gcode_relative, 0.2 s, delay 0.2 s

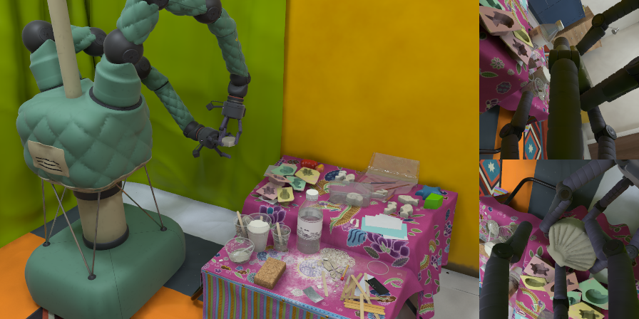R 381 -327 262, -35 7 -93, 62 76 -18, 64. L 394 -329 227, -32 -95 0, 0 0 100, 74. Camera -949 -1107 948, 79 43 -45, 47 -88 -1

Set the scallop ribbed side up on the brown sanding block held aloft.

T1 G91 G1 X0.0 Y0.0 Z0.0 A0.0 B0.0 C0.0 S89.5
T2 G91 G1 X0.0 Y0.0 Z0.0 A0.0 B0.0 C0.0 S33.8
